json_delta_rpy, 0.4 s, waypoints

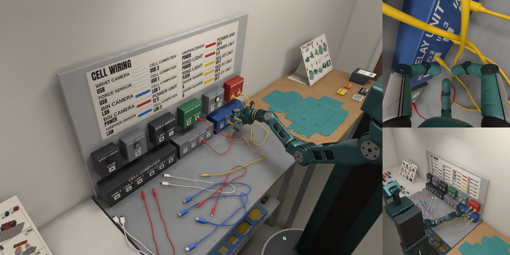R -111 -669 56, 0 -63 -78, 1 78 -63, 24, tips 0 -20 136, 18 10 136, -18 10 137. Base. Camera 962 9 976, -57 -55 -61, -70 72 1

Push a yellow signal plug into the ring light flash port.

{"arm": {"position": {"x": 0.7, "y": 65.1, "z": 36.1}, "rotation": {"roll": 0.1, "pitch": -0.1, "yaw": 0.0}, "thumb": {"thumb_x": 0.0, "thumb_y": 0.0, "thumb_z": -0.5}, "index": {"index_x": -0.8, "index_y": -0.5, "index_z": 0.3}, "middle": {"middle_x": 0.5, "middle_y": 0.0, "middle_z": 0.2}}}
